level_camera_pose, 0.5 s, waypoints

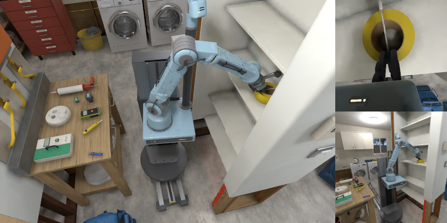R 477 747 719, 62 77 14, 22 1 -98, 11. Camera 1074, -2 79 62, 100 3 0
R619687430562577514522501402011

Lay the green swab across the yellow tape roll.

R619688430562577514522501402008
